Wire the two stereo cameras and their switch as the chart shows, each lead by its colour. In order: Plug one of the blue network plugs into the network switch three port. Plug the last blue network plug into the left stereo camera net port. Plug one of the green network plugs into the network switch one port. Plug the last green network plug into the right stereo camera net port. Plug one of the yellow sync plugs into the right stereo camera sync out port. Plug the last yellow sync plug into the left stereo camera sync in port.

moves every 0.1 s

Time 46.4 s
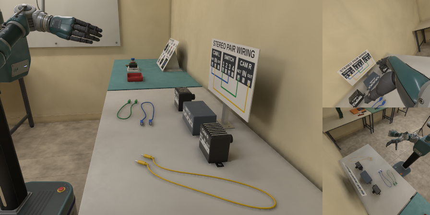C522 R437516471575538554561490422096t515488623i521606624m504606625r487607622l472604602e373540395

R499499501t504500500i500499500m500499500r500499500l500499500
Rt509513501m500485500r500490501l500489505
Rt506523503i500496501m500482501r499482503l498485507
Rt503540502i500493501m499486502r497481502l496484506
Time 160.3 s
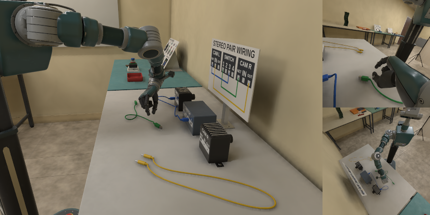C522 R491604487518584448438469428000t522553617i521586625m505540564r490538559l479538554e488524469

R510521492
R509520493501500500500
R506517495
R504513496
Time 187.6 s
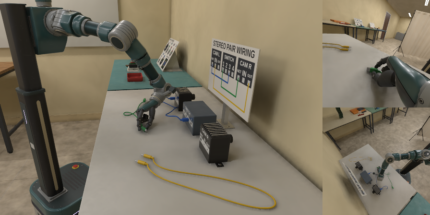C522 R484617475501584446418469452000t524554619i522586626m505540564r490537558l479538554e460520496

hold
hold
hold
hold
Ri500485500
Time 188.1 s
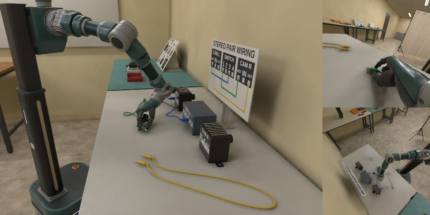C522 R484617475501584446418469452000t524554619i522586626m505540564r490537558l479538554e460520496

Ri500487501
Ri500487500
Rt500501499i500487499
Rt500503497i500486498
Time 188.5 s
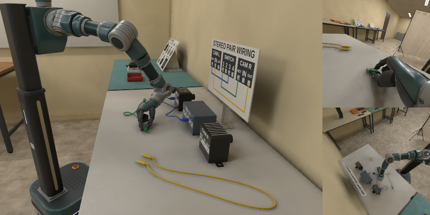C522 R484617475501584446418469452000t524551620i522574627m505540564r490537558l479538554e460520496

Rt500505496i500485498
Rt500508495i499484497
Rt500512494
Rt500515493
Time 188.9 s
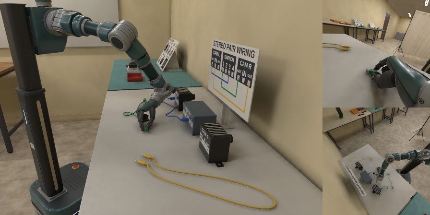C522 R484617475501584446418469452000t524550619i522571627m505540564r490537558l479538554e460520496

hold
hold
hold
R498490500
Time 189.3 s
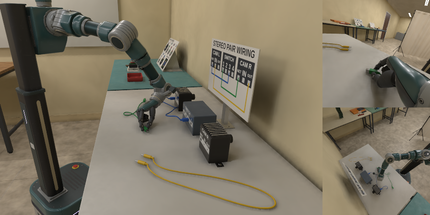C522 R484616475501584446418469452000t524551619i522572627m505540564r490537559l479538554e460520496

R498481500500500499500
R498477499502497496500
R499479499505495493500
R499481498507492491500
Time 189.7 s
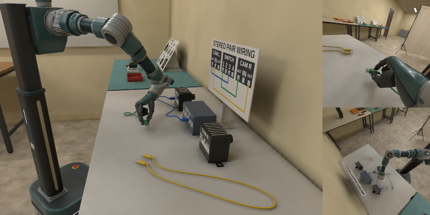C522 R484608475509586450419477446000t524551619i522572627m505540564r490537558l479538554e456514488

R499483498508490489500
R499484499509489488500e473485468
R500485499510490488500e470490468
R501487500511490489500e470490473
